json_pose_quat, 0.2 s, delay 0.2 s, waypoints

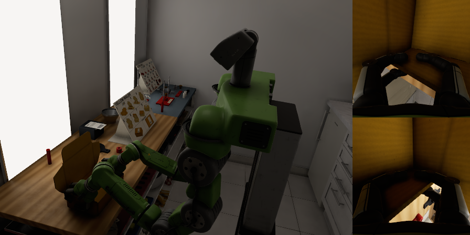R 610 -117 28, 68 1 -73, 73 0 68, 11, tips 19 -14 130, 18 13 131, -18 14 130, -18 -14 131. L 603 110 44, 62 -7 -78, -79 -10 -61, 14, tips 19 16 131, 18 -14 130, -18 -14 130, -18 15 131. Base. Camera -18 826 848, 26 -88 -40, -94 -32 8
{"right": {"position": [0.610, -0.117, 0.028], "rotation": [0.257, 0.656, 0.660, 0.261], "gripper": 0.011, "thumb": [0.019, -0.014, 0.130], "index": [0.018, 0.013, 0.131], "middle": [-0.018, 0.014, 0.130], "ring": [-0.018, -0.014, 0.131]}, "left": {"position": [0.603, 0.110, 0.044], "rotation": [0.195, -0.691, 0.643, -0.266], "gripper": 0.014, "thumb": [0.019, 0.016, 0.131], "index": [0.018, -0.014, 0.130], "middle": [-0.018, -0.014, 0.130], "ring": [-0.018, 0.015, 0.131]}, "base": [0.000, 0.000, 0.000]}

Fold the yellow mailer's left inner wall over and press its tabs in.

{"right": {"position": [0.612, -0.123, 0.016], "rotation": [0.269, 0.648, 0.657, 0.274], "gripper": 0.012, "thumb": [0.018, -0.014, 0.131], "index": [0.018, 0.014, 0.131]}, "left": {"position": [0.606, 0.113, 0.039], "rotation": [0.199, -0.676, 0.660, -0.261], "gripper": 0.012, "thumb": [0.018, 0.014, 0.130], "middle": [-0.018, -0.014, 0.131], "ring": [-0.018, 0.014, 0.131]}, "base": [0.000, 0.000, 0.001]}
